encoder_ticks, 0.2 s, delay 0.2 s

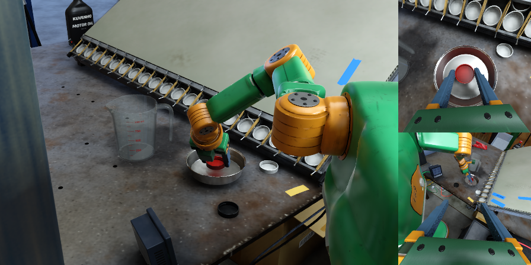R joints 49 61 11 144 -56 88 5, 246 -86 326, 29 75 -60, 96 -27 12, 80. L joints 93 -6 128 96 132 66 -123, 455 307 43, 60 -12 -79, -21 -98 -1, 47. Torso joints 892. Camera -499 283 640, 88 6 -48, 8 -100 2
2610,2739,2169,3687,1409,3047,2102,80,3109,1977,3507,3139,3547,2801,648,47,892

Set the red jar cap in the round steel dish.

2611,2739,2168,3687,1408,3047,2102,80,3077,1988,3517,3109,3569,2791,642,60,892
